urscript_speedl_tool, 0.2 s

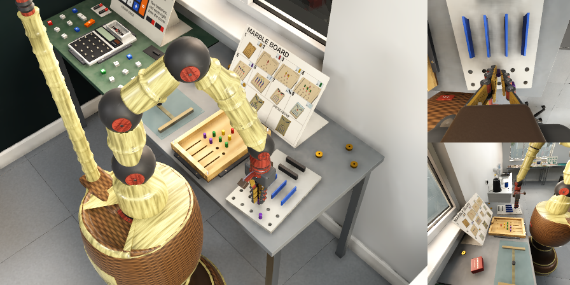R 79 1450 952, 0 100 0, 74 0 -67, 9. Camera 1499, -4 77 64, 100 5 0

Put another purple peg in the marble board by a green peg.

speedl(in_tool([0.010, -0.041, -0.105, 0.00, 0.00, 0.00]), a=5)
rq_move(255)
